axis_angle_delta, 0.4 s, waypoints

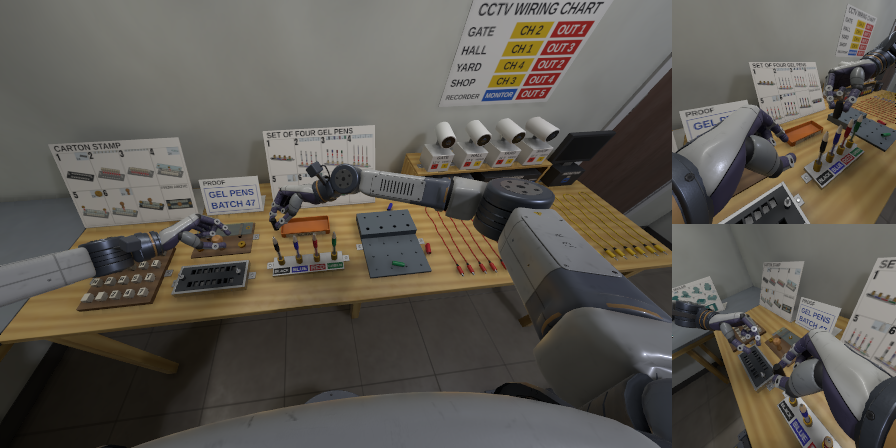R 544 101 215, -44 63 -64, 81 59 2, 4, tips 15 33 125, 16 60 126, 6 44 70, -10 41 63, -21 40 57. L 533 249 175, 3 -73 -68, -92 24 -30, 10, tips 15 -29 124, 15 -64 125, 7 -44 74, -10 -40 66, -21 -39 60. Base. Head -7 49. Camera 128 -9 656, 66 -8 -75, -12 -99 0

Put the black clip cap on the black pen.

right position: 0.2 1.3 -2.1; rotation: 0.49 0.86 -0.15 2.8; gripper: 0.0; thumb: 0.0 0.3 -0.1; index: 0.0 -0.5 -0.1; middle: 0.0 0.0 0.0; ring: 0.0 0.0 0.0; little: 0.0 0.0 0.0
left position: 0.0 0.0 0.0; gripper: 1.0; thumb: 0.0 0.0 0.0; index: 0.0 0.0 0.0; middle: 0.0 0.0 -0.1; little: 0.0 0.0 0.0
base: 0.0 0.0 0.0
